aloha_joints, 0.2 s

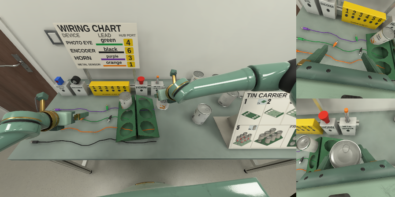R joints 94 38 -112 116 54 -72 -72, 520 -128 1024, 66 12 -74, 19 -98 1, 74. L joints 13 70 -28 134 52 -74 -108, 436 312 1019, 67 -7 -74, -10 -100 0, 106. Torso joints 413. Base. Camera 121 -7 1448, 66 -6 -75, -10 -100 0
[0.230, 1.213, -0.482, 2.331, 0.906, -1.285, -1.881, 0.96, 1.640, 0.666, -1.963, 2.028, 0.948, -1.260, -1.252, 0.67, 0.413, 0.000, 0.000, 0.000]

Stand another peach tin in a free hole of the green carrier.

[0.228, 1.214, -0.481, 2.332, 0.905, -1.283, -1.880, 0.96, 1.642, 0.655, -1.961, 2.030, 0.946, -1.238, -1.286, 0.58, 0.413, 0.000, 0.000, 0.000]
